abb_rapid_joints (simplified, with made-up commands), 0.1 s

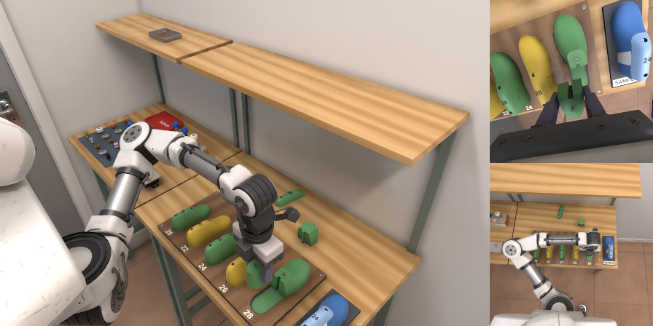R joints -46 108 72 130 -115 -92 -85, 549 -136 105, 1 1 -100, -5 -100 -1, 44. Torso joints 520. Base. Camera 228 -512 765, 51 63 -59, 75 -66 -6
MoveAbsJ [-45.7,107.8,71.7,129.8,-115.0,-92.4,-84.7], v10, fine, tool0;
g_MoveTo 44.4;
Set_torso [519.6];
Set_base [0.0,0.0,0.0];

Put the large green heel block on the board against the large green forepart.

MoveAbsJ [-41.9,106.0,76.3,132.1,-110.7,-89.2,-89.2], v300, fine, tool0;
g_MoveTo 38.4;
